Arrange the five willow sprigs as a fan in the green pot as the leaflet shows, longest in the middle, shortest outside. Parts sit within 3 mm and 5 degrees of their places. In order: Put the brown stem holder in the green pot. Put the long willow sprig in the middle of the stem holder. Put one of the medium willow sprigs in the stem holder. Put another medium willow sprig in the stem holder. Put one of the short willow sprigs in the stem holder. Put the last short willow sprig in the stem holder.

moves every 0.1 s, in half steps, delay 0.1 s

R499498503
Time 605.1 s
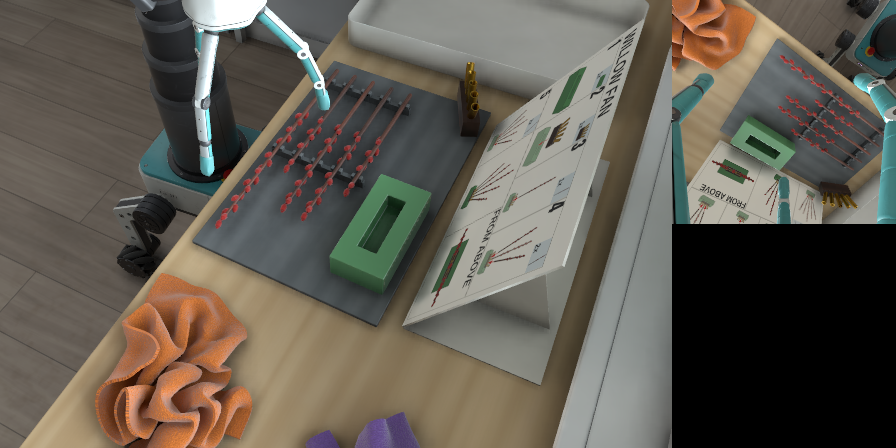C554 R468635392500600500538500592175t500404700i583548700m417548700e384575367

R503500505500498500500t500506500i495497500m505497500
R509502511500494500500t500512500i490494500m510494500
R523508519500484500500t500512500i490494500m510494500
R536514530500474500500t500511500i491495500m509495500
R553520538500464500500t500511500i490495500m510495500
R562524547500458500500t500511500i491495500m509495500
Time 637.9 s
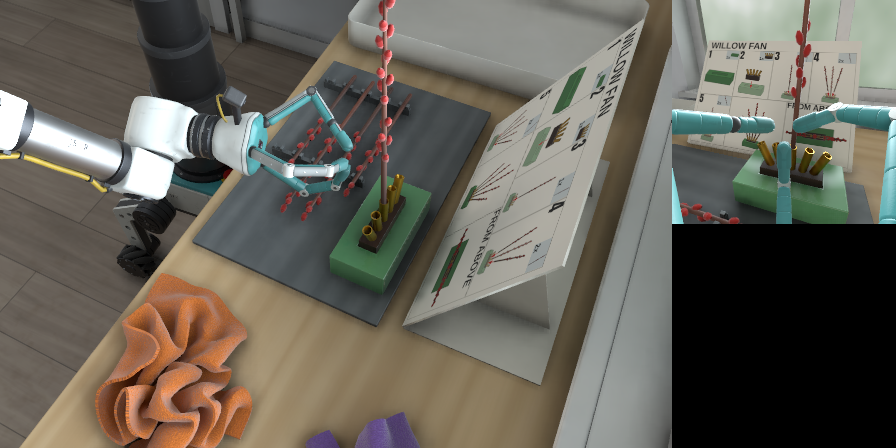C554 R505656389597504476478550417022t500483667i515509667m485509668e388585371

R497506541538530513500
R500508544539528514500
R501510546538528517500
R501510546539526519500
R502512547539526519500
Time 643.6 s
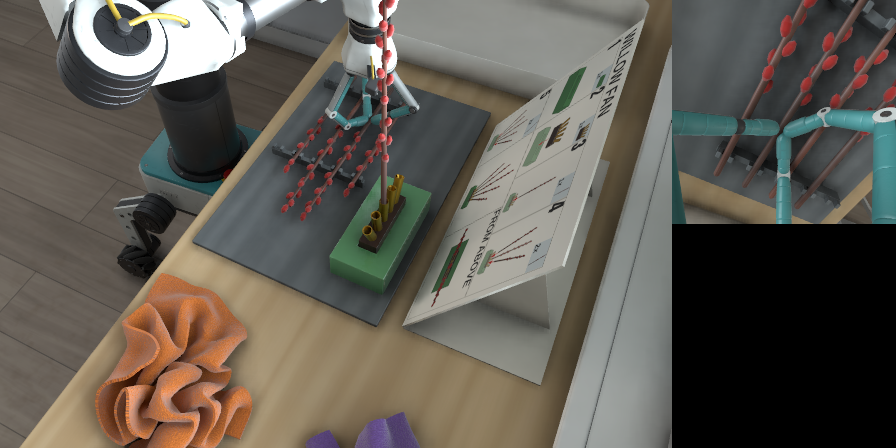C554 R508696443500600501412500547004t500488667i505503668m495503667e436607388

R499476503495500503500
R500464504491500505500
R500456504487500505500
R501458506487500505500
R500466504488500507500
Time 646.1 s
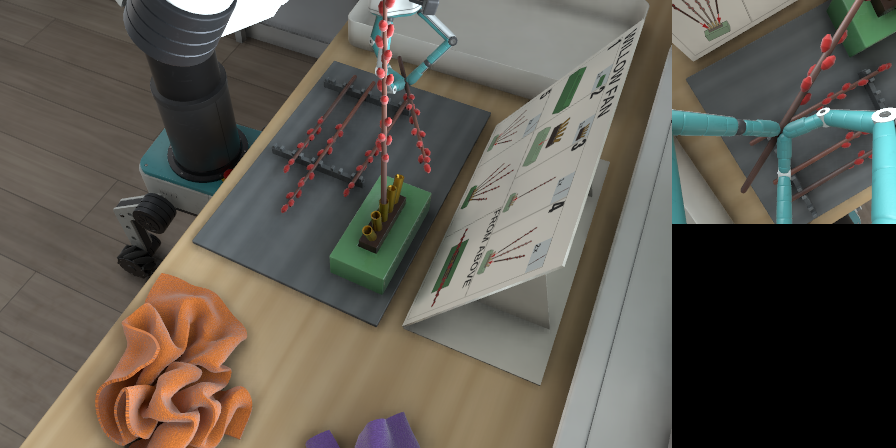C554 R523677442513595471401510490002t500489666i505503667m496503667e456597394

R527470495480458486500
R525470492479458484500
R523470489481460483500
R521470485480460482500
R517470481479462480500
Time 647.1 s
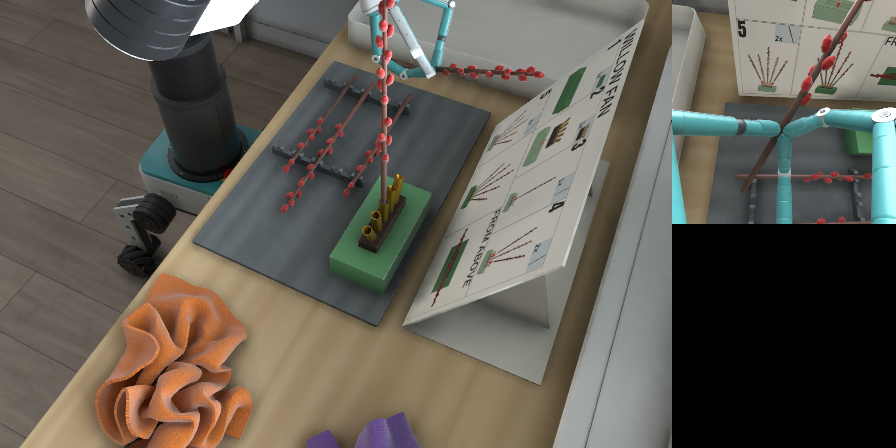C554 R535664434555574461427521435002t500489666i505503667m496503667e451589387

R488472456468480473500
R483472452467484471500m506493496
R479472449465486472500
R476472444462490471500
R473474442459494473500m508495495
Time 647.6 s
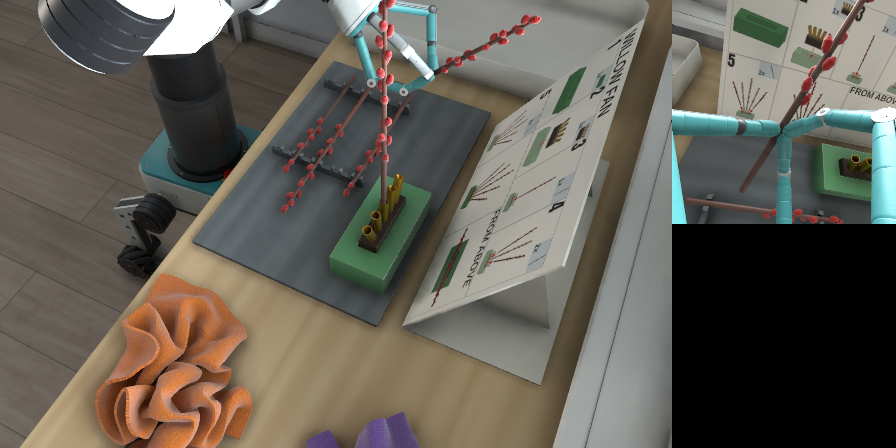C554 R533656423573552455440517422002t500489666i504503667m495503667e442588381

R469474439457498474500e461514488
R468476438455500475500e454522490
R464476435456502477500e444532491
R461478435456504480500e444532491
R460478433456506480500e442532492
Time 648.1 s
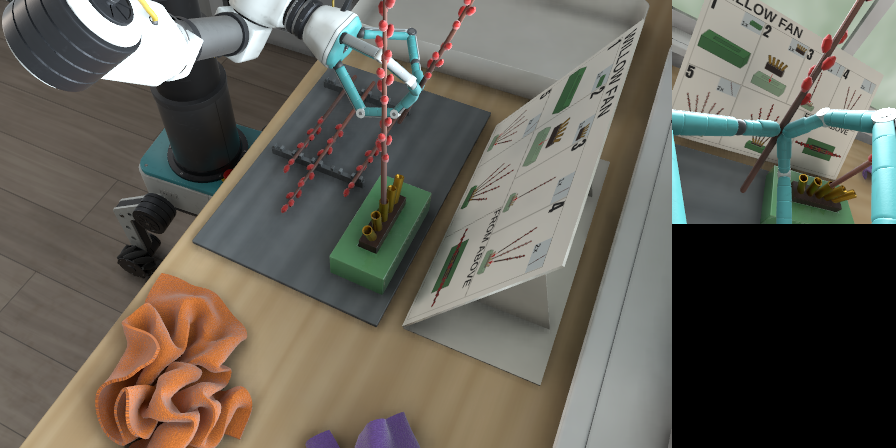C554 R527650409580523445443502418002t500489666i505503667m496503667e434592379

R463480434455508483500e450526495
R466482434457508486500e456520496
R474486441462508487500e459518497
R485490446469506491500e466514497
R494494459480504493500
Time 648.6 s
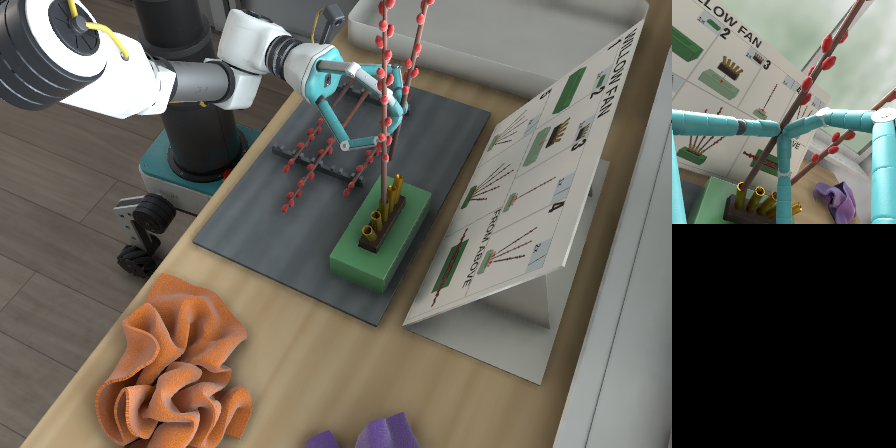C554 R521645395579496438438485423002t500489666i505503667m496503667e424597378

R503498473
R504498486495502499500
R502500496
hold
hold
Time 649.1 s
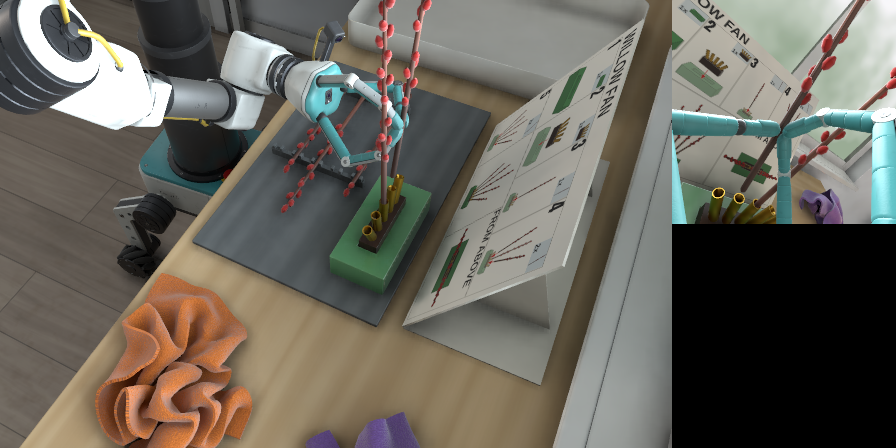C554 R521644390577490437437481425002t500489666i505503667m496503667e422598378

hold
R499502503498500501500
R498506504497500502500
R498510501
R497512499
R500514496
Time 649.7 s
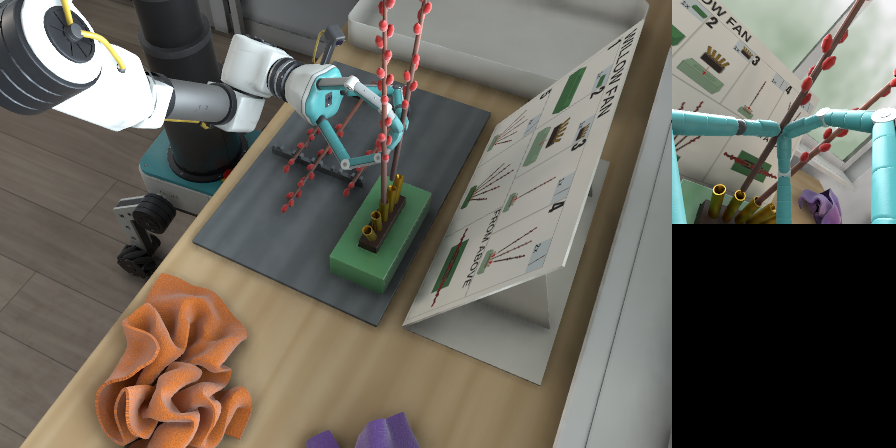C554 R521646389577490437437479425002t500489666i505503667m496503667e422599378

R500514496
R501512495
R501512495
R501512497
R499516498
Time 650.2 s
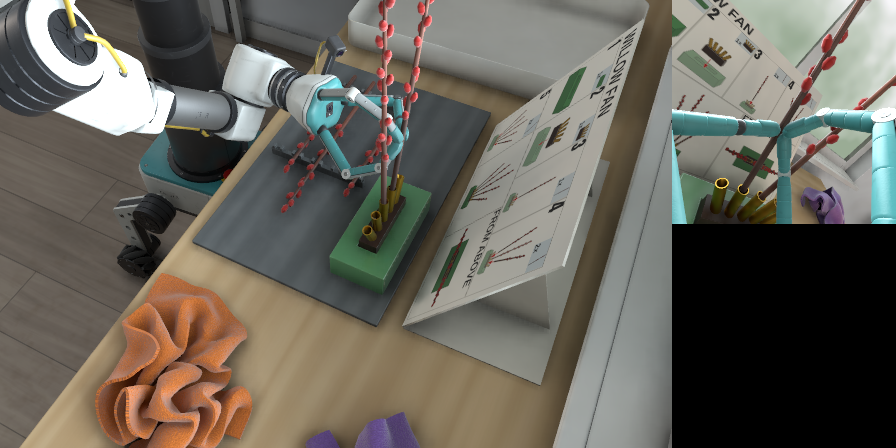C554 R521649388577490437437479425002t500489666i505503667m496503667e422600379

R496520500
R495524499
R495526499
R495526499
R496522498
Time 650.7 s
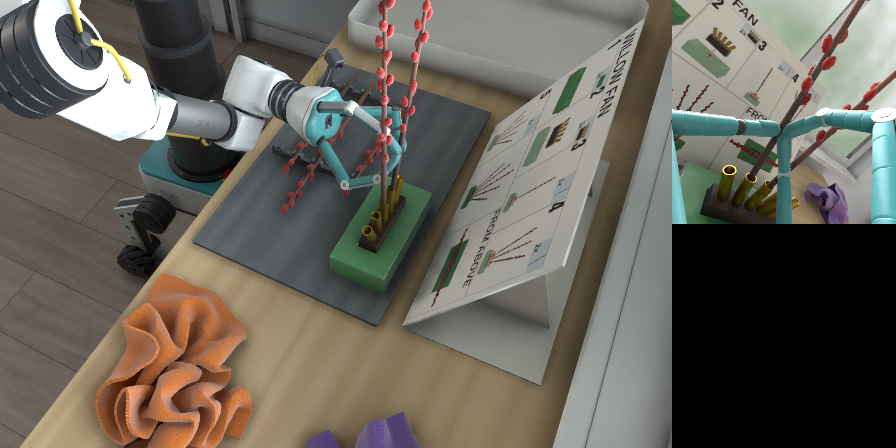C554 R520654387577490437437479425002t500489666i505503667m496503667e422602380

R497516499
hold
hold
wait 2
R498498504t500503499i496498498m504497498
Rt500499500i499500500m501500500
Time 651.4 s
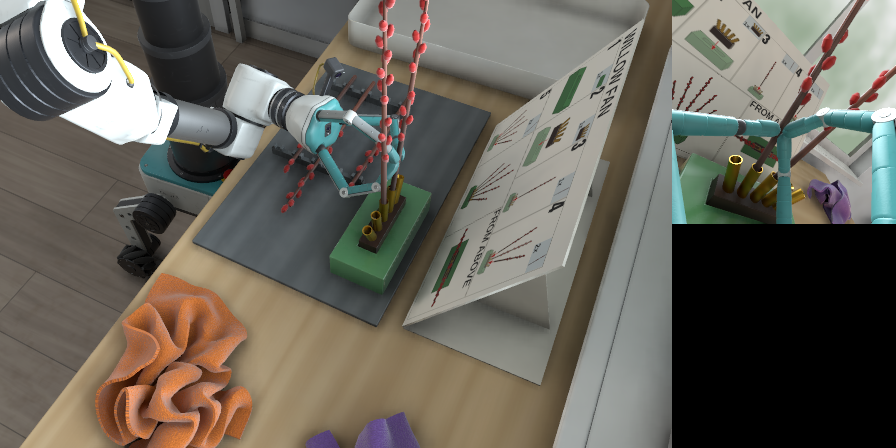C554 R520657387577490437437479425002t500489666i505503667m496503667e423604381

Ri501500500m499500500
Rt500499500i501501500m498501500
Rt500498499i502501499
Rt500497499i502501499m498501499
Rt500493501i509505500m491505500
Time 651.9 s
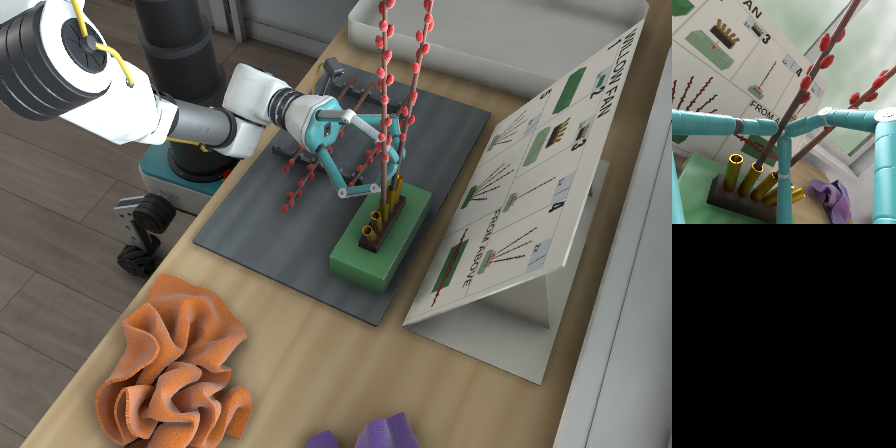C554 R520657387577490437437479425007t500486666i507504667m494504668e422604381

Rt500496501i508504500
Rt500499501
R496498505t500502501
R489498509
R481500516
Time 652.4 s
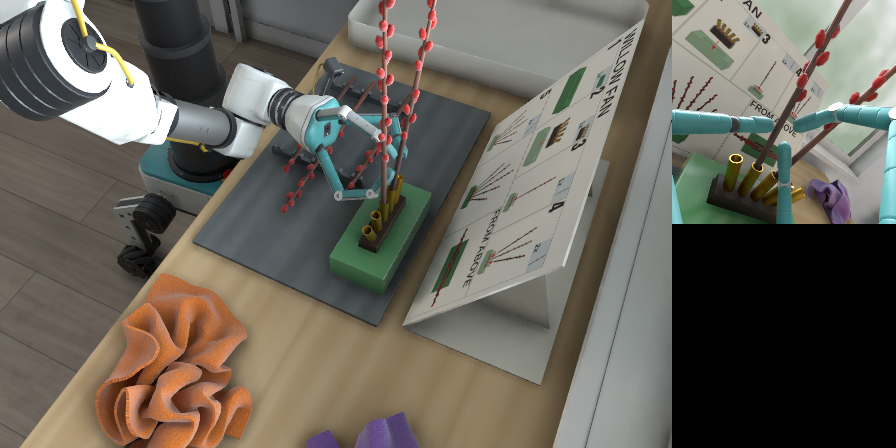C554 R520657387577490437437479425022t500482667i515509667m485509668e422604381

R474502522504502500500e478512502
R470504524512504500500e472516503
R472506523522508501500
R478508518531512501500
R487508510538516501500
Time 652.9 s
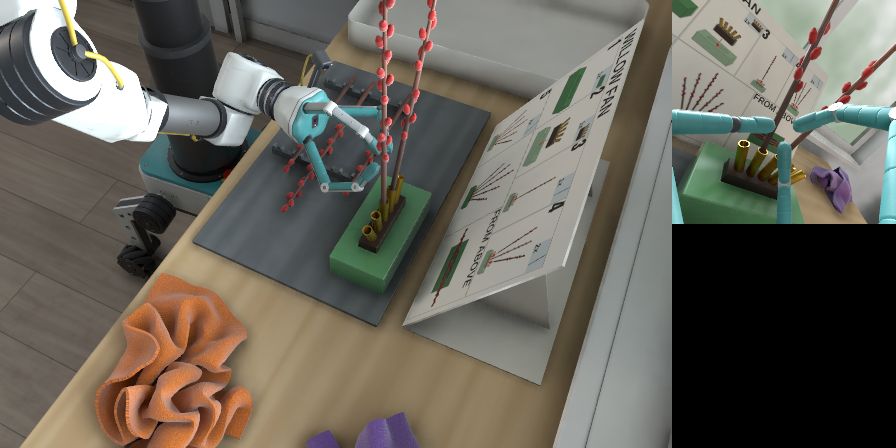C554 R514659391576495435435485426022t500483668i515509667m485509668e419606381

R493508504542518501500
R495510503546518503500
R495510503546518503500
R496510505547518505500
R497510506547520505500
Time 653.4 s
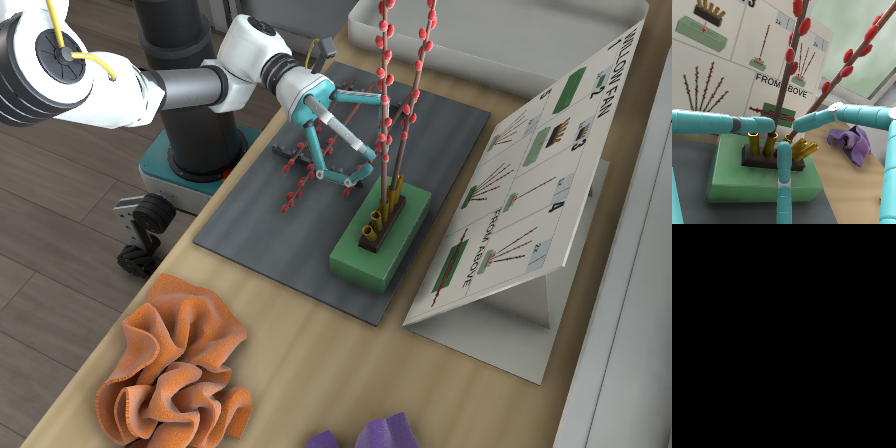C554 R512663391567518428426506433022t500483668i515509667m485509668e416607381

R496510509547520505500
R495510512545520506500
R495510515546520508500
R495510519546520508500
R495512524546520508500
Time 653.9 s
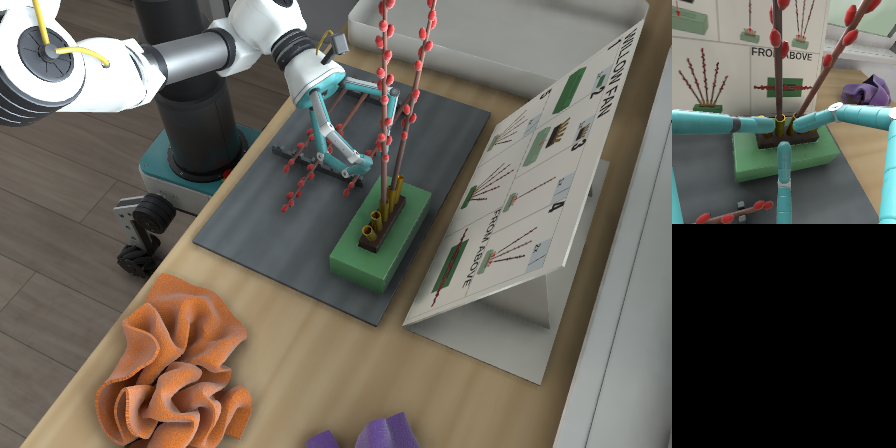C554 R511667392555545430417522449022t500483668i515509667m485509668e415606380

R493512527545522509500
R493514532544522511500
R492514537544524511500
R493514544544524511500e517490497
R493514548542524512500e524486497
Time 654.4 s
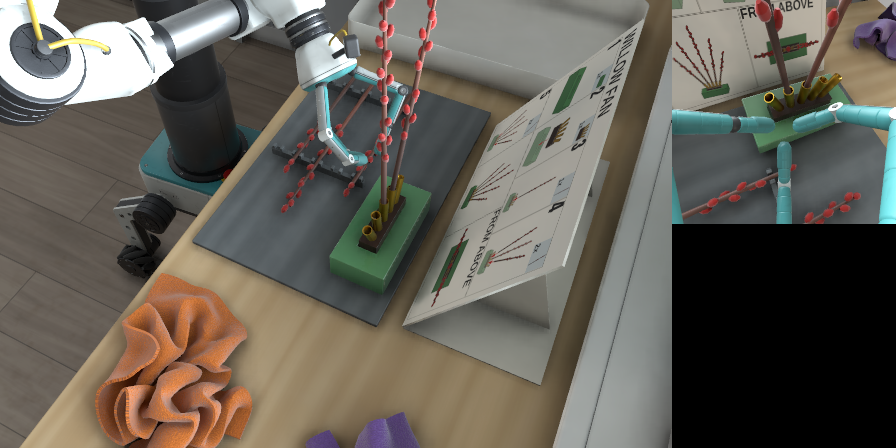C554 R508673400539572442408529475022t500483668i515509667m485509668e416605380

R494514552542526512500
R492516558540528513500
R489518564540528513500
R491518571539528512500
R491518575538530513500
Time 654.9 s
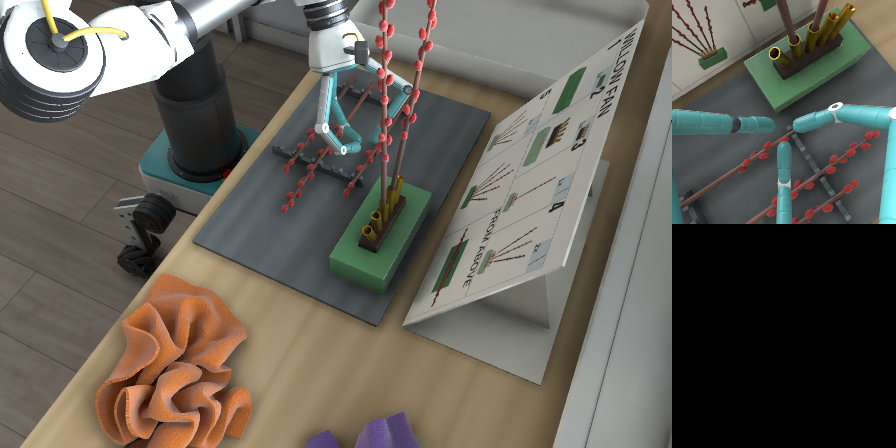C554 R506678411524588458403525499022t500483668i515509667m485509668e421605381

R489520581538530513500
R490522585538532513500
R487522589538532513500
R487522591537534511500
R487522591534532510500
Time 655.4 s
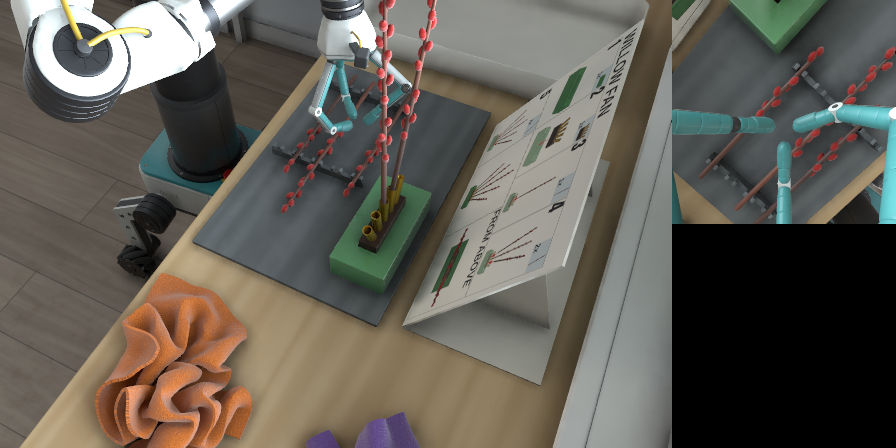C554 R503683429508598480404514526022t500483668i515509667m485509668e426610386

R488522586531532509500
R489518572526526508500
R492512553519520505500
R494506534512512505500
R497502518
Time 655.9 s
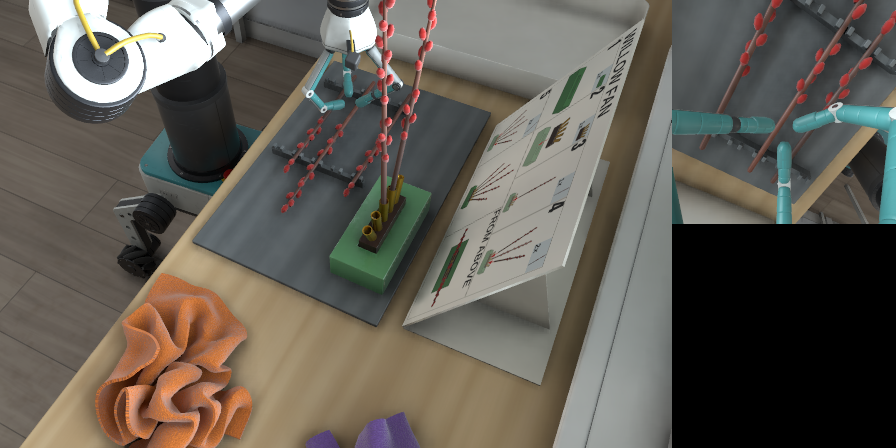C554 R500688446501600498411501546022t500483668i515509667m485509668e428616391

hold
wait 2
R500502500
R500510500501498497500
R499520498
R499530498
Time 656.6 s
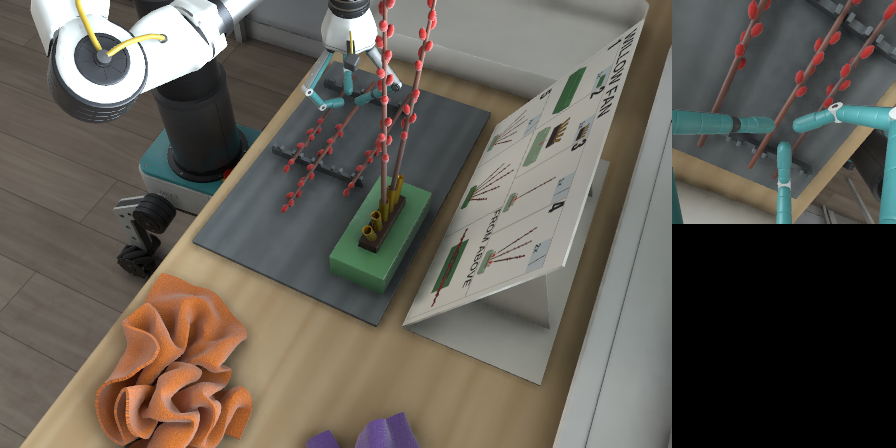C554 R500689447500600500412500547022t500483668i515509667m485509668e428617392

R500532500
R500530500
R499522503
R499514503
hold
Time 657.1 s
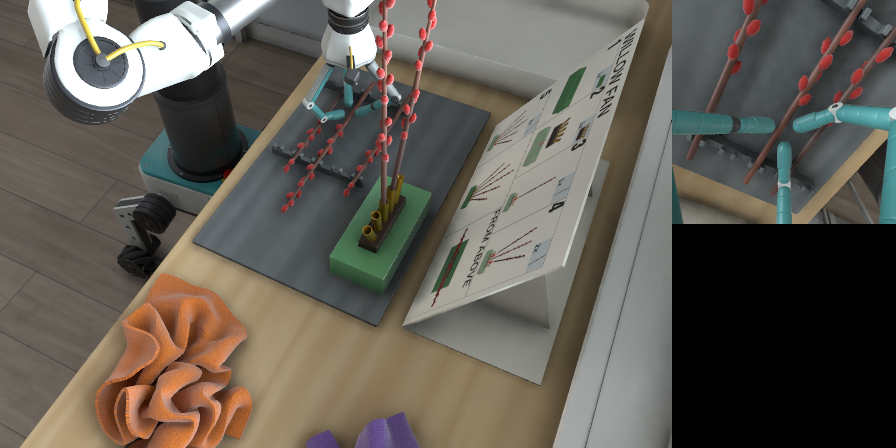C554 R500695446500600500411500546022t500483668i515509667m485509668e426618392

hold
hold
Rt500503500i498499500m502498500
R500498504t500505500i496498500m504497500
Rt500505500i496498500m504497500
Rt500505500i496498500m505498500
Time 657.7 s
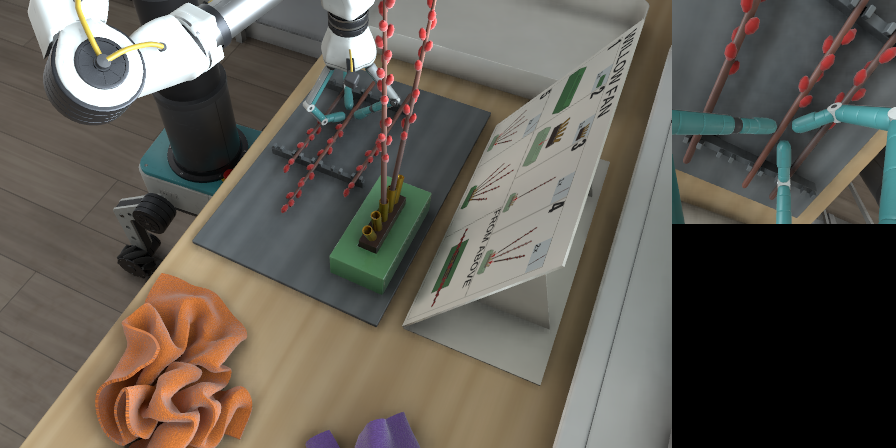C554 R500696446500600500411500546017t500486668i514507667m487507668e426619393

Rt500505500i496498500m505498500
Rt500500499i496498500m505497500
Rt500499499i496497500m504497499
Ri496497500m504496500
Ri496497500m504497500
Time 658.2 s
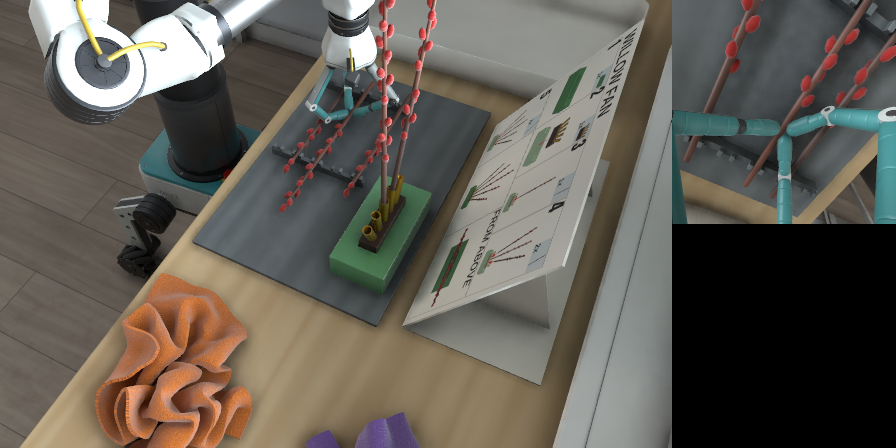C554 R500696447501600500411500546007t500488668i508505667m494505668e426619393

Ri496497500
R499498503t500503499i498498498m502498498
R499494503t500505497i495497495m505496495
R499486503498500501500t500508495i492495493m509495493
R499476503495500503500i492495494
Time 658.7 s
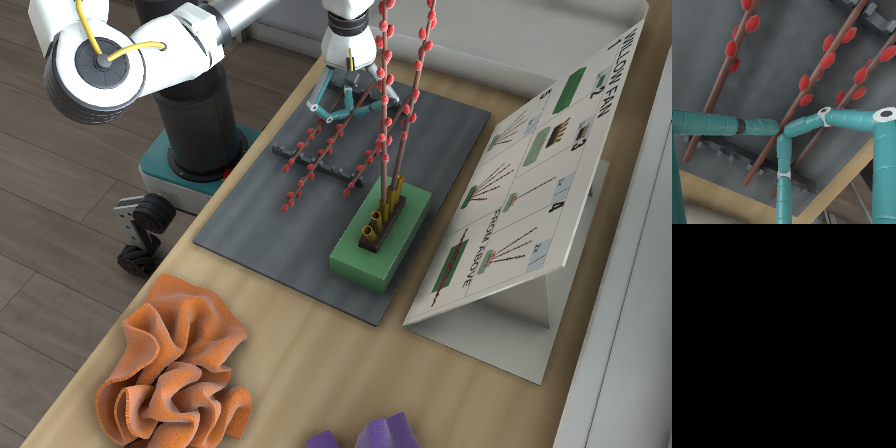C554 R500696447501600500411500546004t500488667i506503668m495503668e426619393

R500464504490500503500i492495495
R500456504487500505500
R500458504488500507500
R500466504490500506500
R500480504493500504500
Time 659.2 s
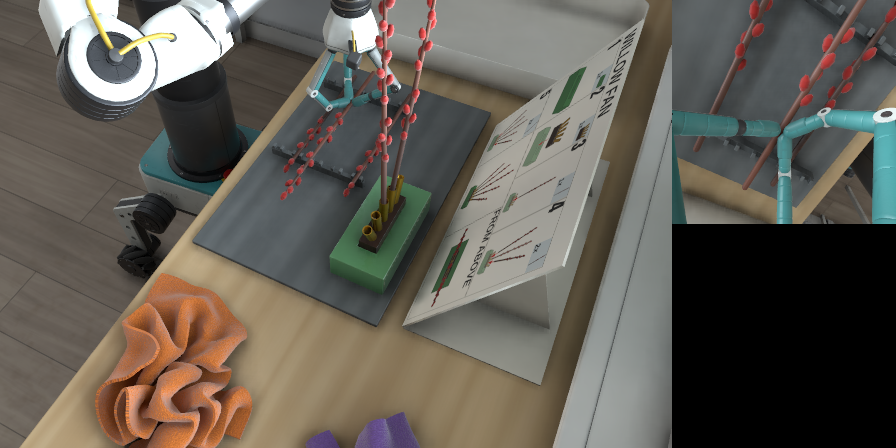C554 R500689447498600494411501546002t500489666i505504667m496503667e431618393

hold
hold
hold
hold
R496494493497498499500
R493492483494494494500
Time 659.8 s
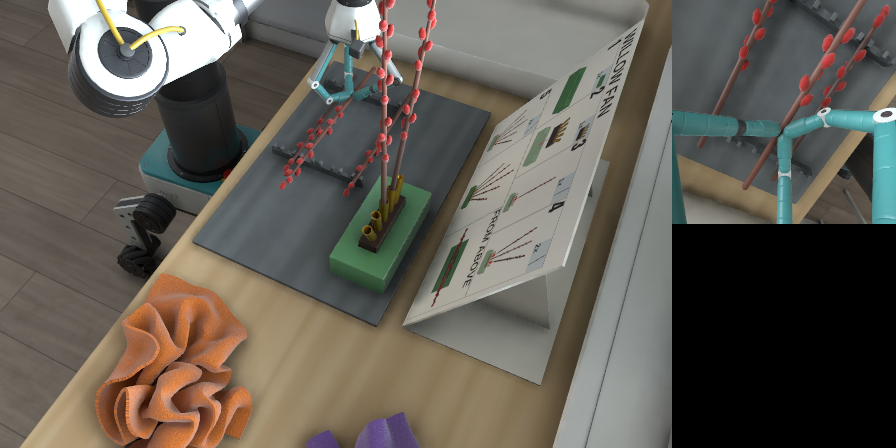C554 R500687447496600492411500546002t500489666i505504667m496503667e433617394

R483486464487488489500
R476482447482482485500
R470476429477478481500
R468472419472474477500
R467470413469474474500
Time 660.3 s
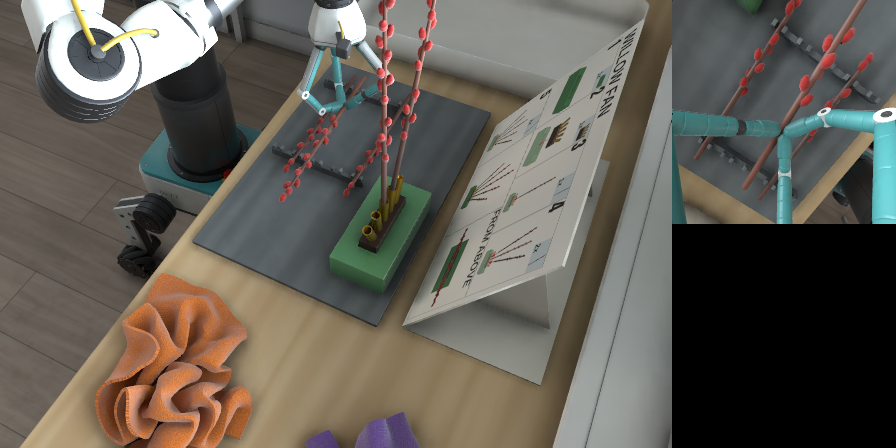C554 R497683434509597479407516534002t500489666i505504667m496503667e424612387

R468468414467472475500
R472466417467474475500
R477468421467474475500
R480468426465474476500
R483468429463474477500
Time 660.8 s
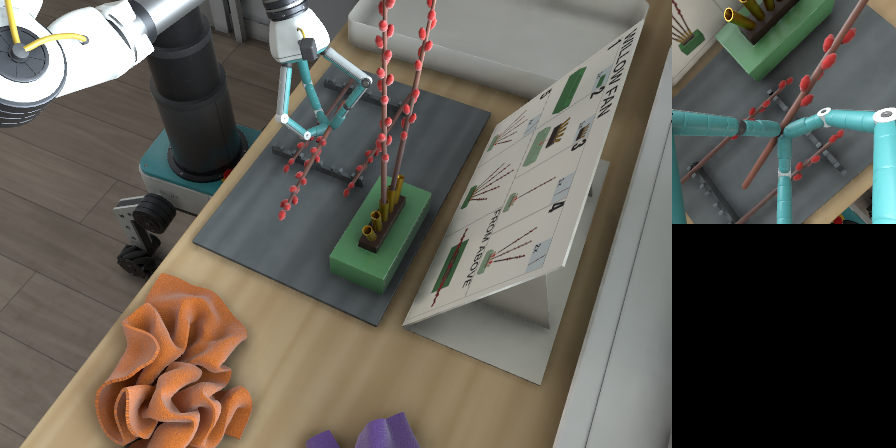C554 R493677416529588463407536512002t500489666i505504667m496503667e411605379

R486468434463474477500
R490468436463474477500
R494468439463474477500
R498468441462474478500
R502468445462474478500
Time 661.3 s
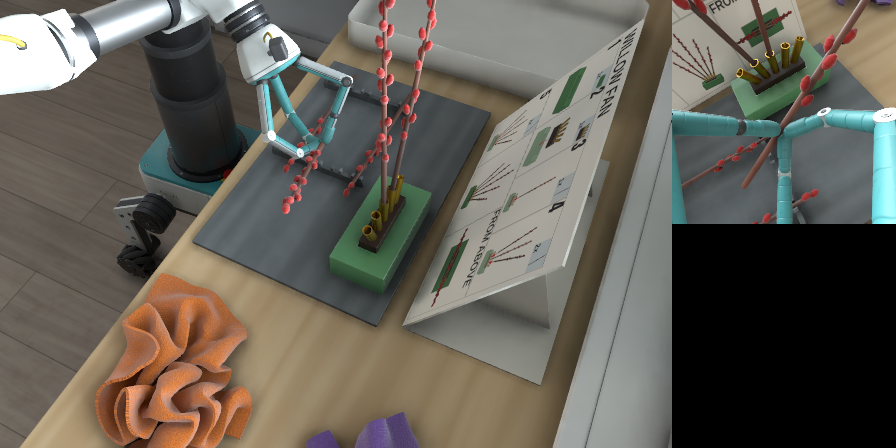C554 R492669401550570450415550484002t500489666i505504667m496503667e397598375

R504470449461474481500
R507468452461474481500
R509468453461474481500
R513468455461474481500
R514468457461474481500
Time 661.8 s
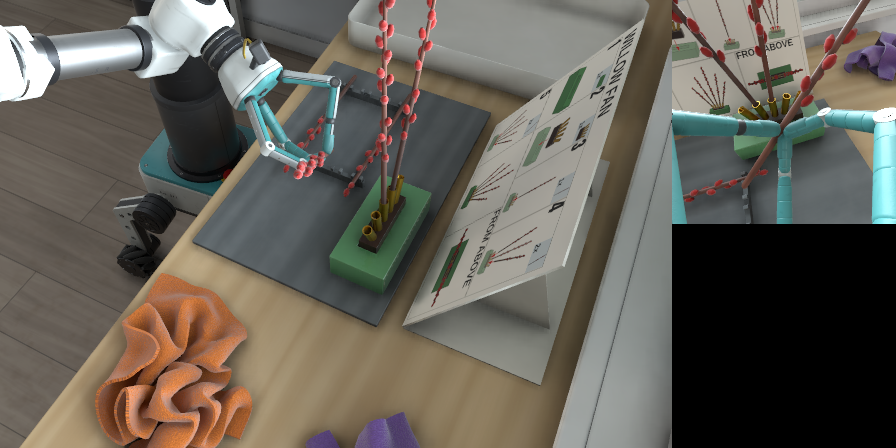C554 R495661390568547444427552455002t500489666i505504667m496503667e388591373

R515468459460474484500
R517466458460472484500
R519466458460472484500
R521466460460472484500
R522466462461472486500
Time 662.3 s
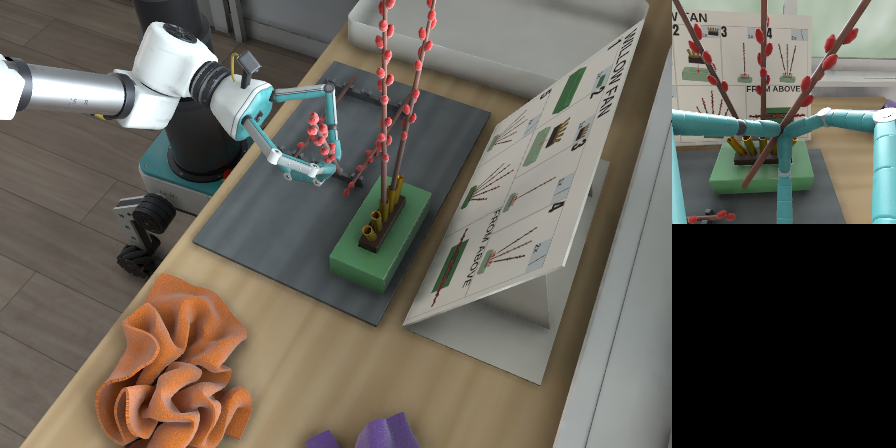C554 R500653381583523449444543429002t500489666i505504667m496503667e383586372

R523466461463474485500
R526466461463474485500
R527470463466474485500
R528476469471478490500
R527484475477484493500
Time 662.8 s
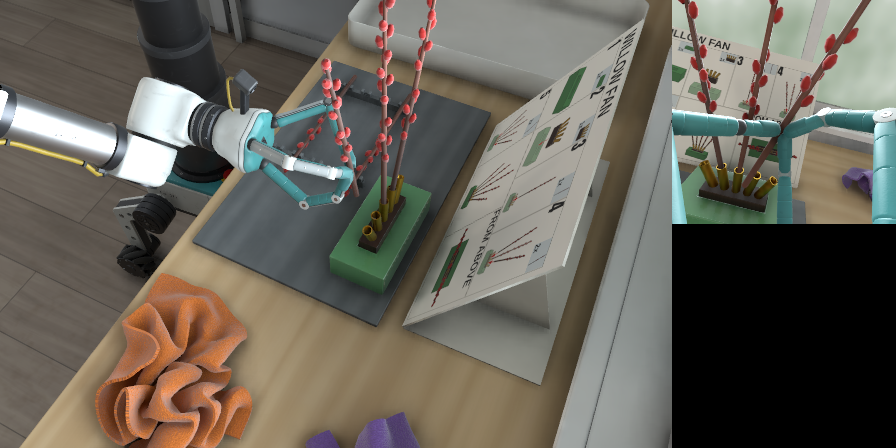C554 R506646373593501463464527411002t500489666i505504667m496503667e382583371

R526492485486490496500
R521496492
R512498497
hold
hold
